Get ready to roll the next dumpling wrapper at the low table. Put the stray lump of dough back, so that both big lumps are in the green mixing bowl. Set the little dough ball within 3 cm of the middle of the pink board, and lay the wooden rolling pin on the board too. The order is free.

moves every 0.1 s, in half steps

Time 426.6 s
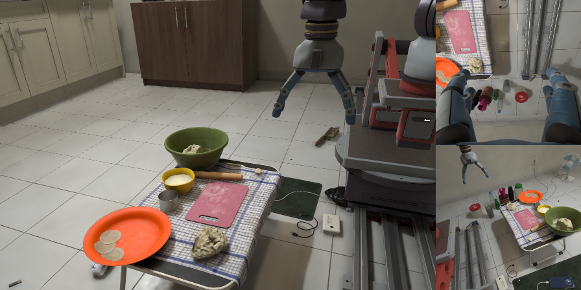C526 R544559409499600500592501462126t518426647i518574647m482574647r482426647e601428443

hold
R492510501500506500500t500502500i500498500m500498500r500502500
R480526501500514500500t500507503i500489504m500489504r500511504
R466544502500524500500t500501500i500499500m500499500r500501500
R453554502500532500500t500503500i500495501m500495501r500505501
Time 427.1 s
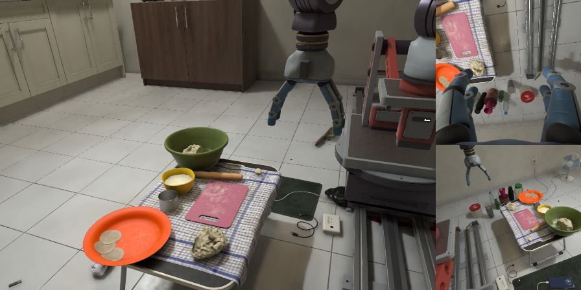C526 R539565410499600500587500451123t518430648i518569648m482569648r482431648e596431441

R447560503500538500500t500511502i500484503m500484503r500516503
R447564503500538500500t500499499i500503499m500503499r500497499
R447564501500538502500i500507497m500507497r500493497
R447564501500538502500
R447562501500536500500t500498499i500504498m500504498
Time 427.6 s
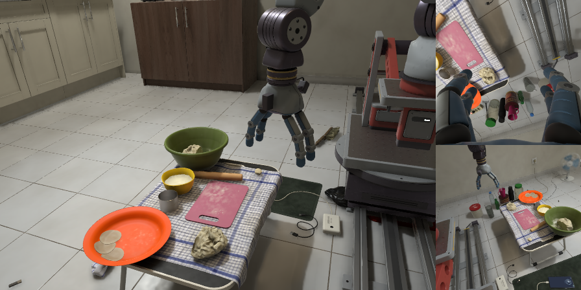C526 R526581410500600500565500424124t518429647i518570647m482570647r482430647e581443437

R447564503500536500500
R447564503500538502500
R447564503500538502500
R447562503500536500500
R447562503500536500500
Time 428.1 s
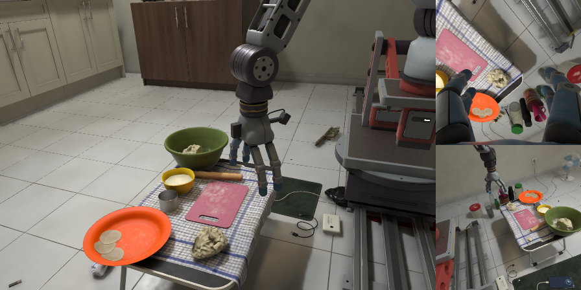C526 R512597411500600500537500407125t518429646i518570647m482570647r482430646e567459435

R447562501502538502500
R447564501502538502500
R447564503500536502500
R447564503500536502500
R447562503500538500500
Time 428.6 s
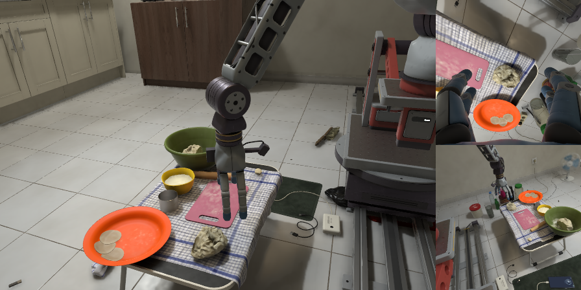C526 R498614412500600501505501400125t518429646i518570647m482570647r482430646e556477434

R447564501500538500500
R447562503500536502500
R449562504500536502500
R455554502500532502500
R466542502500524502500
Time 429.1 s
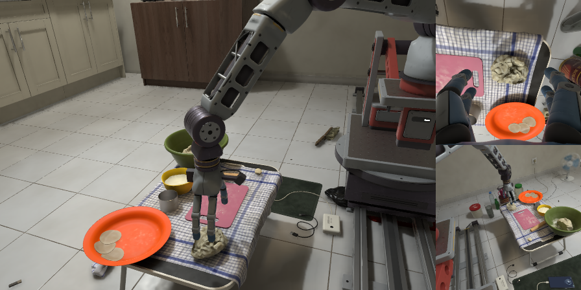C526 R486629413500600501474501404125t518429646i518570647m482570647r482430646e549498435

R478524499500514502500
R490510501500506500500
hold
hold
R500504500t500501500i500499500m500499500r500501500
R498528500t500505500i500496500m500496500r500504500
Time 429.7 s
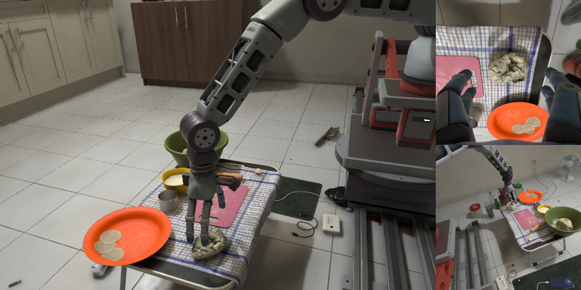C526 R484631413500600501470501405125t518429646i518570647m482570647r482430646e548503435

R498554502498500500500t500504501i500496501m500496501r500504501
R498572502t500507502i500491503m500491503r500510503
R496574501t500501500i500499500m500498500r500502500
R498566500t500499500i500498500m500498500r500502500
R498548502t500503501i500493501m500494501r500507501
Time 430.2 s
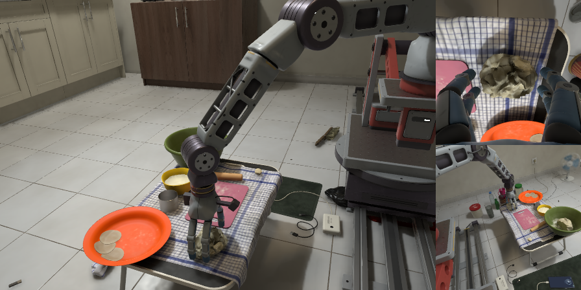C526 R483647413501600500470500405113t518435647i518564648m482563648r482437648e547519435

R498524500t500499499i500503499m500503499r500498499
R500510500t500499499i500503499m500503499
Ri500505498
Rt500502500i500501499m500501499r500500499
Rt500506500i500497500m500497500r500505500
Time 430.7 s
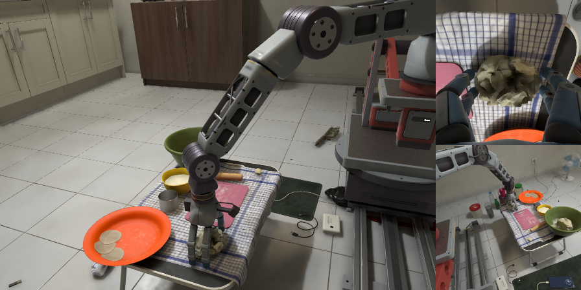C526 R483651413500600500470500405115t518434647i518565647m482565647r482436647e547522435

Rt500509500i500493500m500493500r500508500
Rt500510500i500490500m500490500r500510500
Rt500508500i500489500m500489500r500510500
Rt500506500i500489500m500489500r500511500
Rt500506500i500489500m500489500r500512500
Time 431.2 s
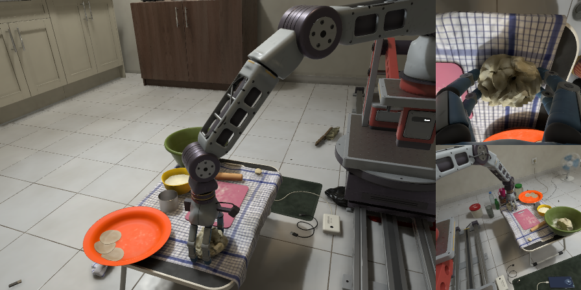C526 R483651413500600500470500405093t518446647i518554647m482555647r482446647e547522435

Rt500507500i500488500m500489500r500512500
Rt500508500i500489500m500488500r500511500
Rt500509500i500495500r500505500
Rt500502500i500501500m500495500r500501500
Rt500497500i500501500m500495500
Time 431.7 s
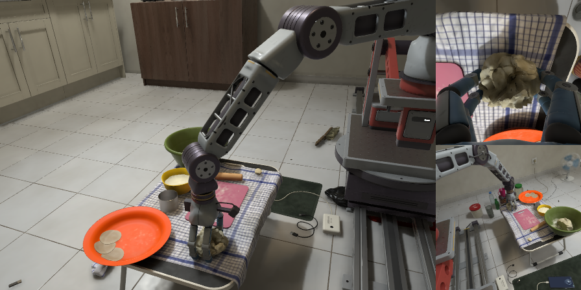C526 R483651413500600500470500405081t518451647i518547647m482546647r482453647e547522435

hold
Ri500499500r500501500
Rr500501500
Rr500501500
Rr500501500
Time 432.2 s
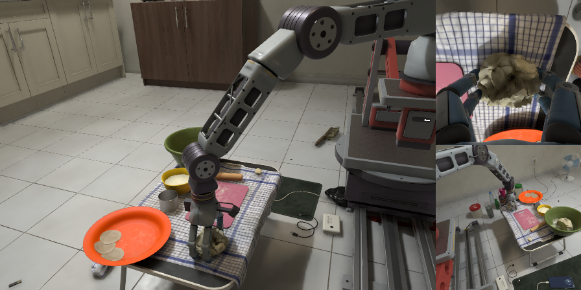C526 R483651413500600500470500405086t518447647i518549647m482545647r482451646e547522435

Ri500499500r500501500
Rm500495500
Rr500501500
Rt500505500i500498500m500498499r500503500
Rt500509500i500492500m500493499r500509500
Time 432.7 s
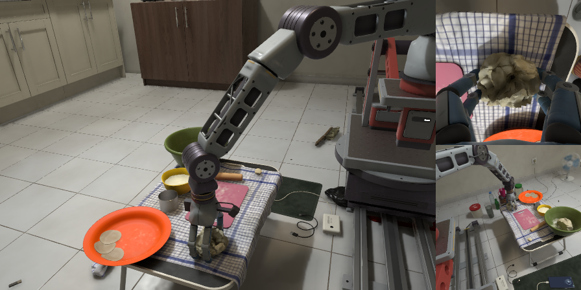C526 R483651413500600500470500405086t518447647i518549647m482544647r482451646e547522435

Rt500513500i500486500m500487499r500515500
Rt500513500i500484500m500485499r500516500
Rt500512500i500485499m500485499r500514499
Rt500512499i500486498m500487498r500513498
R500494500t500512499i500486498m500487498r500513498
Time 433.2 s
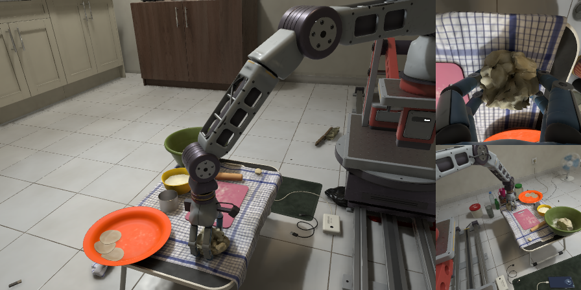C526 R483651413500600500470500405065t518457647i518538647m482534646r482462646e547522435

R500480500t500512498i500487498m500488498r500512498
R498460502t500509499i500490499m500491499r500508499
R499440508i500493500m500494500r500505500
R498422518t500505500i500495500m500496500r500503500
R497414536i500496500m500498500r500502500
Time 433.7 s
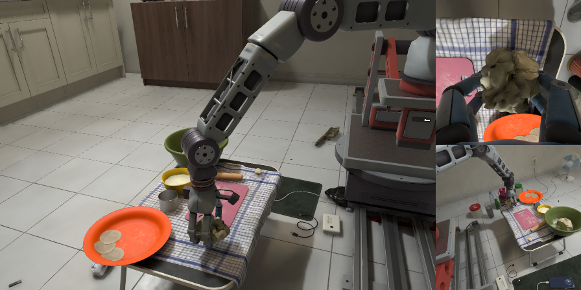C526 R483640415500600500469500405058t519462646i518536647m482530646r482466646e547511436

R497418554t500504500i500496500m500498500r500501500
R497434572t500503500i500497500m500499500
R498446582r500501500
R497454588i500497499r500501500
R495456586r500501500
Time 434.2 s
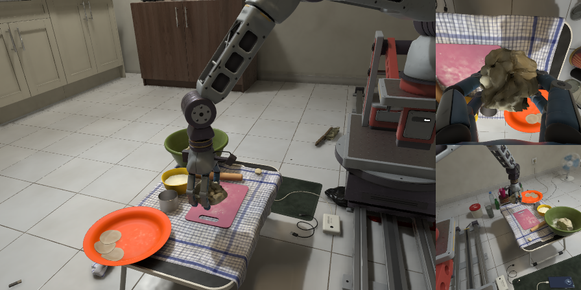C526 R482624431500600500470500405060t519461647i518537647m482532647r482465646e547493448

R497466570m500499500r500501500
R498476550t500503500i500497500r500501500
R499486526
R499494510
hold
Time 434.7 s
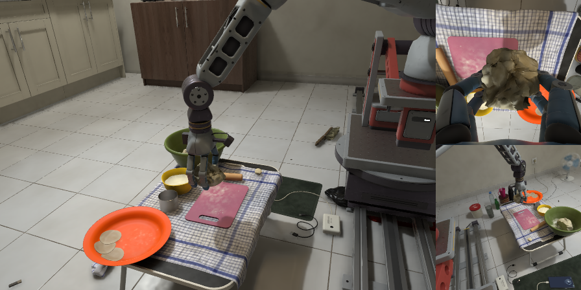C526 R482618445500600500470500405061t519461647i518538647m482533647r482464647e547488455

Rr500501500
hold
hold
hold
hold
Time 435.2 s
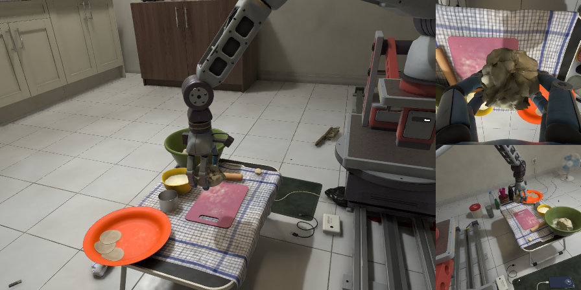C526 R482618445500600500470500405061t519461647i518538647m482533647r482464647e547488455

hold
hold
hold
hold
R498498528
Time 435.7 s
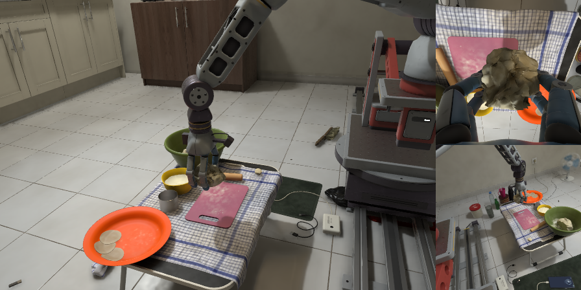C526 R482618445500600500470500405061t519461647i518538647m482533647r482464647e547488454

R496498560
R494498592
R493498604
R492498614
R492498614
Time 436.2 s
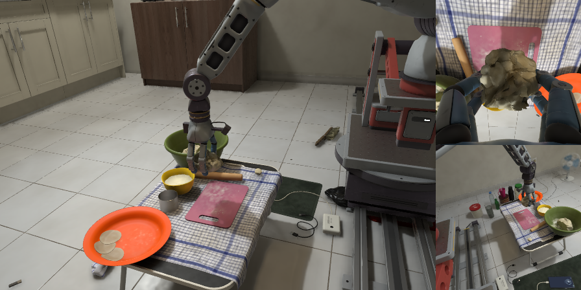C526 R480618467500600500470500405061t519461647i518538647m482533647r482464647e545487468

R492498614
R492498612
R492498612500500500500
R492500614
R492498614
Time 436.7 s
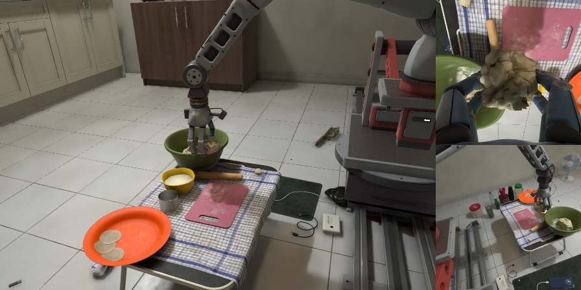C526 R479618496500600500470500405061t519461647i518538647m482533647r482464647e546490486

R492498614500498500500
R492500612
R492508610
R494532592
R501564569
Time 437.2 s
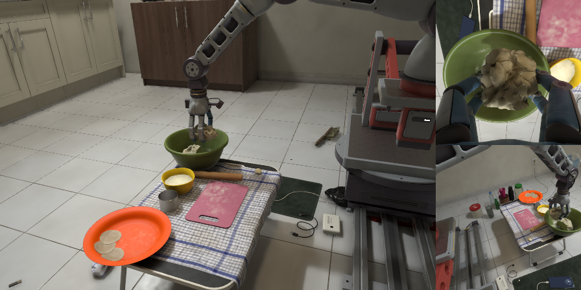C526 R477621524500600500470500404061t519461647i518538647m482533647r482464647e547499502

R506590535
R507594511
R506576499
R504552499
R500536500
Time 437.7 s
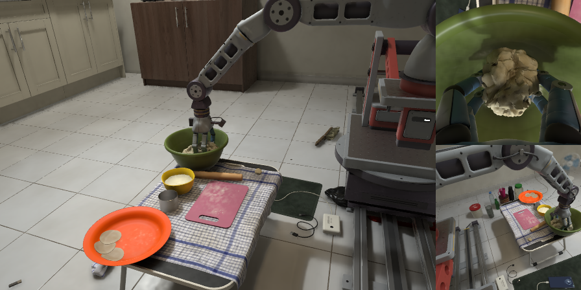C526 R478641528500600500470500404061t519461647i518538647m482533647r482464647e546517505

R500534498i500497500
R500520500t500499500i500501500m500503500r500497500
R502508500t500494500i500507500m500511500r500491500
Rt500490500i500511500m500516500r500487500
Rt500491500i500510500m500513500r500489500
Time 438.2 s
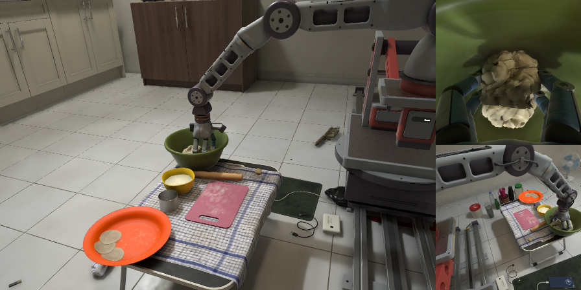C526 R478645528500600500470500404073t519455647i518544647m482542647r482457647e546521505

Rt500495499i500508499
hold
hold
Rm500501500
Ri500498500
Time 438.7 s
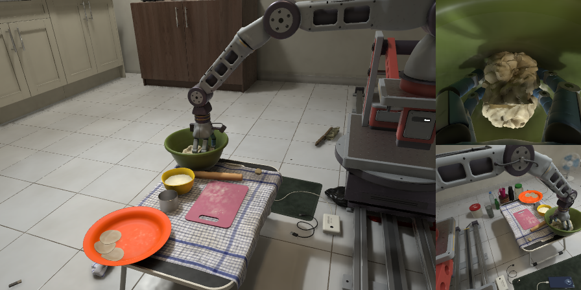C526 R479645528500600500470500404086t519450646i518552646m482549647r482451647e546521505

hold
hold
Ri500498501
hold
Ri500498500
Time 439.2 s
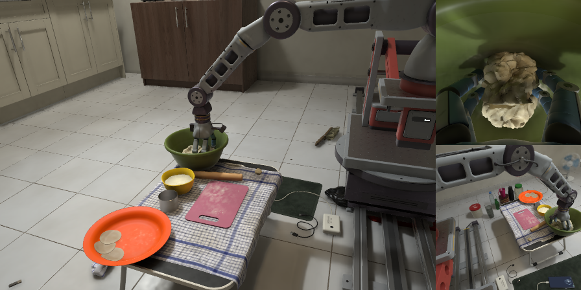C526 R479645528500600500470500404084t519450646i518551647m482549647r482451647e546521505

Ri500498500
hold
R498498500t500498501i500500499m500502500r500498500
R496486499t500495501i500504500m500506500r500494500
R496470501t500492500i500509500m500509500r500491500
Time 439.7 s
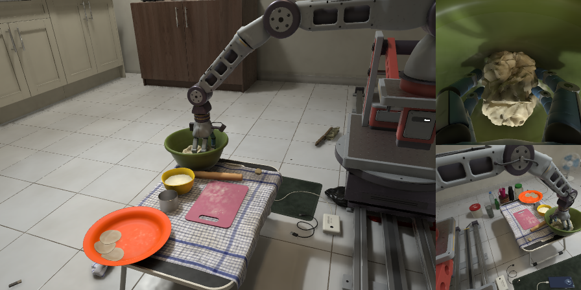C526 R478644528500600500470500404090t519447647i518552647m482553647r482447647e546520505

R494450501i500510500
R494438501
R494418501i500502500
R496404499t500506500i500499500m500500499r500501500
R512406485t500510500i500495500m500496500r500504500
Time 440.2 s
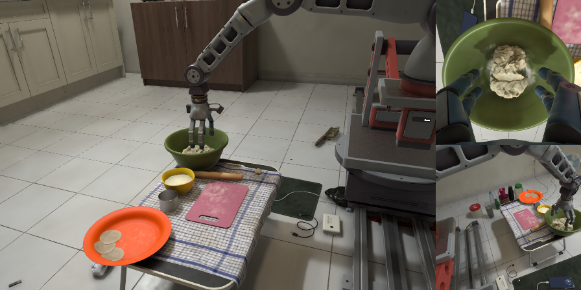C526 R477624528500600500470500404098t519446647i518559647m482558647r482442647e547505505

R533426464500498500500t500512500i500491500m500493500r500508500
R555456444500496500500t500507500i500489500m500490500r500510500
R569482430t500504500i500489500m500489500r500511500
R576498423500496498500t500502500i500489500m500489500r500511500
R576500423t500503500i500489500m500489500r500511500
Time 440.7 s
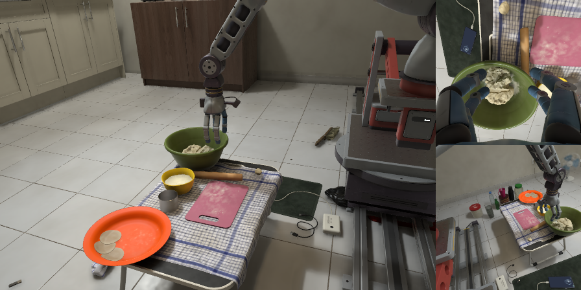C526 R492616512499600500473500404072t519456647i518543647m482543647r482457647e550482497

R576510425498496498500t500505500i500489500m500489500r500511500
R574522429498496498500t500506500i500489500m500488500r500512500
R562548441t500508500i500495500m500495500r500505500
R546568457500498500500t500509500i500495500m500495500r500505500
R525574475t500501500
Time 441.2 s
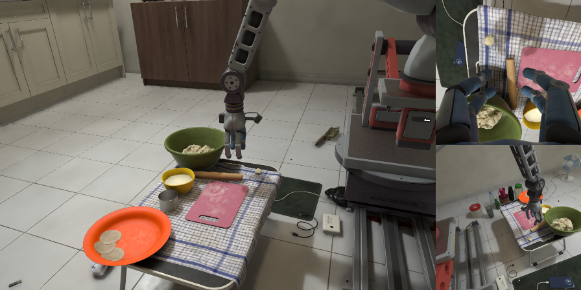C526 R508627497500600500476500403049t519467647i518532647m482531647r482469647e550479489

R509560489t500504499i500491498m500490498r500510498
R500534498t500503500i500498500m500498500r500501500
Rt500505500r500499500
Rt500503500i500497500m500498500r500502500
R500500500i500501500m500502500r500499500
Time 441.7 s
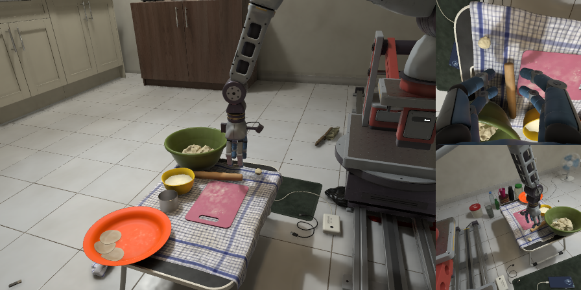C526 R508633496500600500476500403040t519471646i518527646m482527646r482473646e548485489

R500504500
R492524501500496500500
R483548504500494500500m500501500
R479562503500494500500r500499500
R481560504500494500500
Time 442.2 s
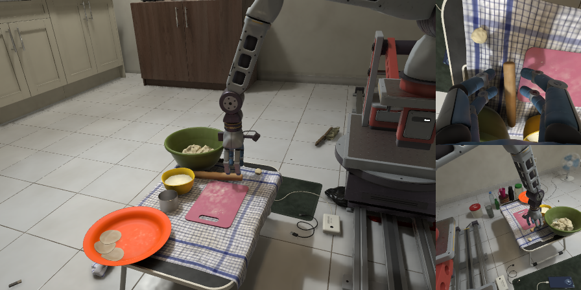C526 R505643497500600500479500402042t519471646i518529646m482529646r482472646e545494489

R486548502
R490536503
R494522501
hold
hold
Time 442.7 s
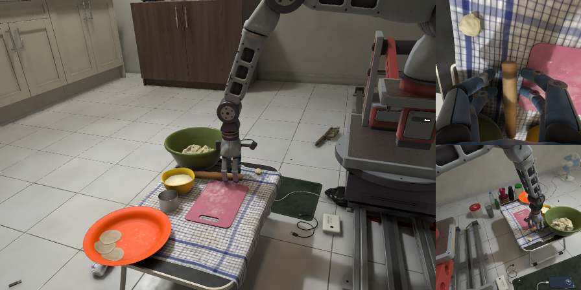C526 R503650497500600500480500402042t519471646i518529646m482529646r482471646e543502490

Ri500499500m500499500r500501500
Rt500504500i500496500m500495500r500505500
hold
Rt500504500i500496500
Rt500504499i500494499m500494499r500506499
Rt500500501i500500501m500499500r500501500
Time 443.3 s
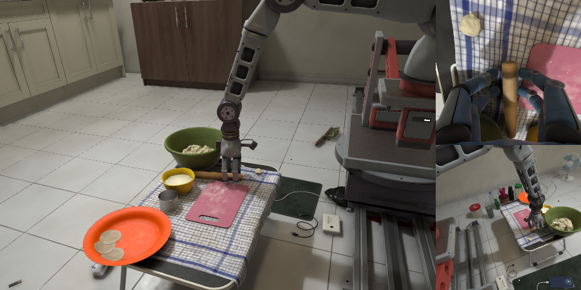C526 R503650497500600500480500402032t519476646i518524646m482523646r482477646e543502490

Rt500502500i500496499m500496499r500504499
R500502500t500500501i500501501m500502501r500498501
R500504500i500501500
R500506500t500499500
R500506500m500501500r500499500
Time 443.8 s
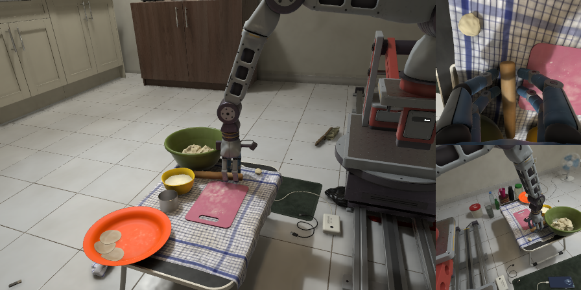C526 R503650497500600500480500402031t519477647i518523646m482523647r482477647e543503490

hold
R500502500
Rt500501500i500499500m500499500r500502500
Rt500505500i500495500m500495500r500505500
Rr500505500
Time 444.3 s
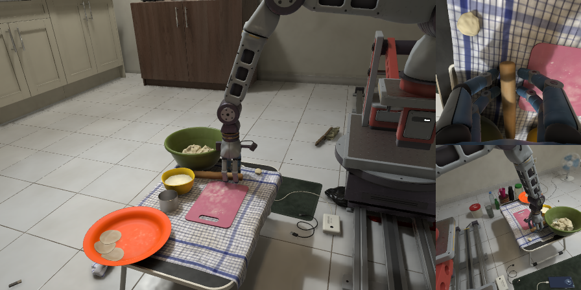C526 R503651497500600500480500402029t519478647i518522646m482522647r482478647e543503490

Rt500505500i500495500m500495500r500505500
Rt500502499i500497499m500497499r500503499
Rt500508497i500488496m500487495r500513495
Rt500515494i500479491m500478491r500522491
Rt500517493i500476489m500475489r500525489
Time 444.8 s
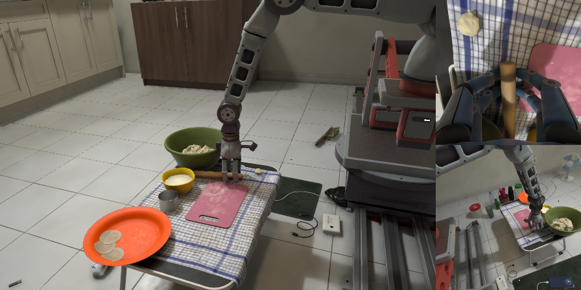C526 R503651497500600500480500402022t519481646i518519646m482519646r482481646e543503490

R500498498i500477490
R511488493
R526474487
R547466476
R567466468
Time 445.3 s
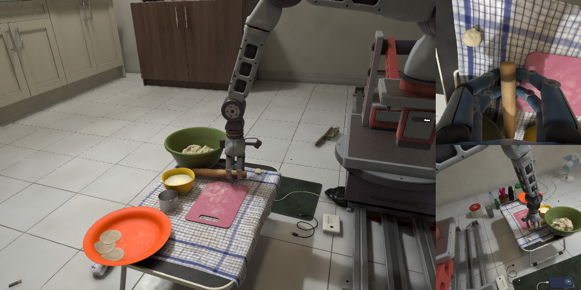C526 R508647495500600500480500402021t519482646i518519646m482519646r482482646e544497488

R567470468
R554478475
R530488484
hold
hold
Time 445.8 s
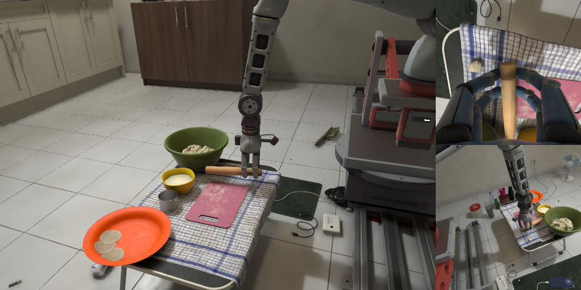C526 R519642489500600500480500402021t519482646i518519646m482519646r482482646e546489485

hold
hold
hold
hold
hold
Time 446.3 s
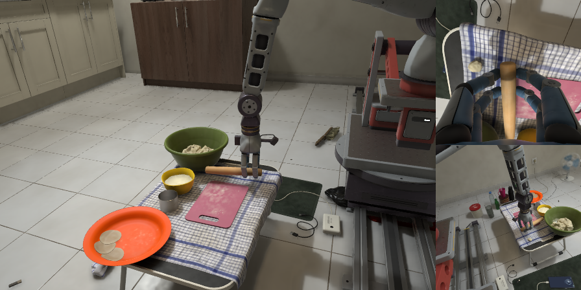C526 R519642489500600500480500402021t519482646i518519646m482519646r482482646e546489485

hold
hold
R500500498500490500500
R499500494500478500500
R497500492500468502500
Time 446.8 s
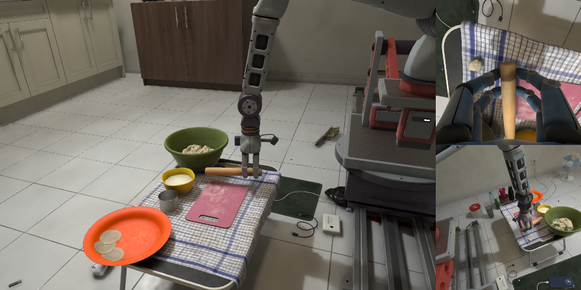C526 R519642489500600500487500401021t519482646i518519646m482519646r482482646e546489485

R497498490500464502500
R497498490500462500500
R496500487500462500500
R494500487500462500500
R494500487500462500500
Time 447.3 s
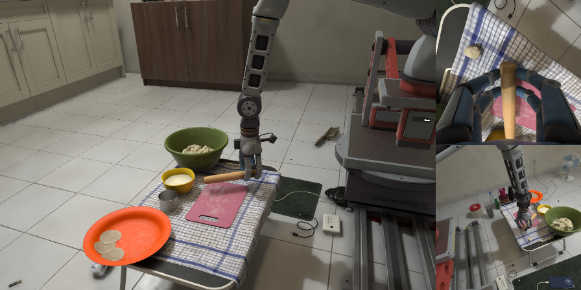C526 R518642486500600500520500402021t519482646i518519646m482519646r482482646e545489482

R492500487500460500500
R490500487500460500500
R488498486500462502500
R488498486498462502500
R486500486498462500500
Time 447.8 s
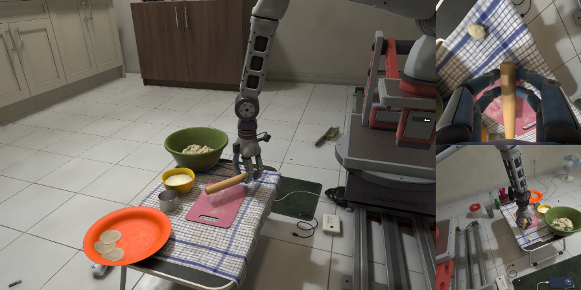C526 R515642482500600500553500415021t519482646i518519646m482519646r482482646e545490479

R484500486500462500500
R482500486500462500500
R480500485500462500500
R480500485500462500500
R480500485500460502500
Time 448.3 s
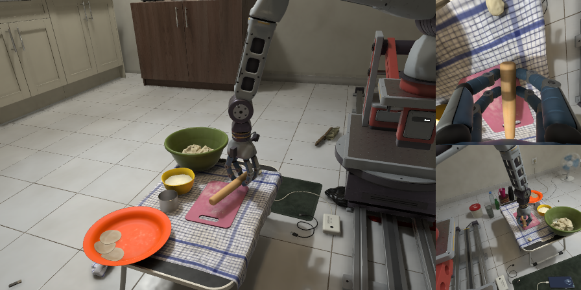C526 R511642479500600500578500438021t519482646i518519646m482519646r482482646e544491476

R478500485500460502500
R480504485500462500500
R483520488498470500500
R489536493498480500500
R495536495500490500500
